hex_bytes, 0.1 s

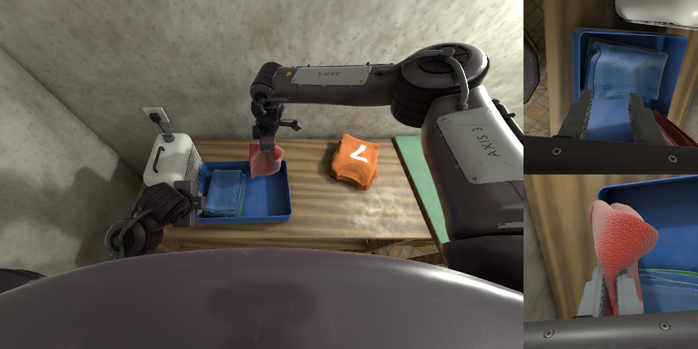R 17 560 434, 0 99 16, 1 16 -99, 11. L -191 549 216, -1 93 38, -2 -38 93, 38. Base. Head 0 60. Camera 760, 0 87 50, 100 0 0

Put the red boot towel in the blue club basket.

80081D84F7DF8057F5F07800800800800800800A87800800800800800
